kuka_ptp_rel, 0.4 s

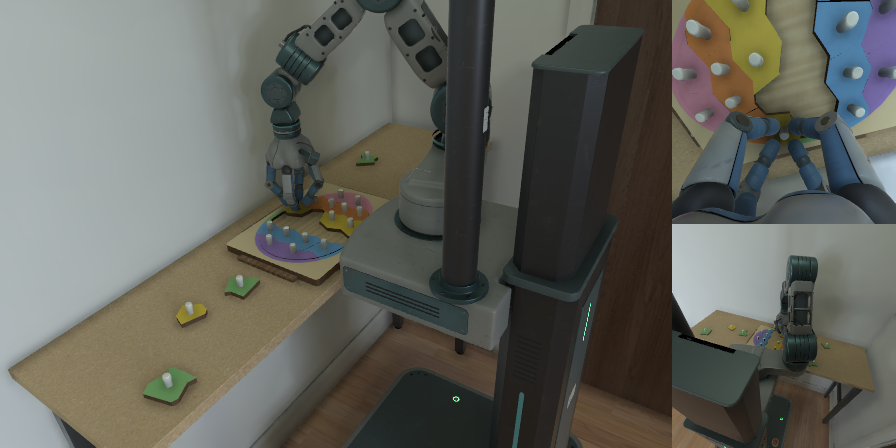R joints 78 -101 25 114 0 41 -5, 426 -23 845, 0 0 -100, 89 46 0, 23, tips 0 -21 157, 21 0 157, 0 21 157, -21 0 157. Torso joints 567. Base. Camera -339 800 1454, 53 -67 -52, -81 -58 -8

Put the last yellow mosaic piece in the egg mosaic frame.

PTP_REL {A1 -3.54, A2 -1.83, A3 -4.22, A4 -1.20, A5 0.05, A6 5.34, A7 6.17}
GRIP(23.4)
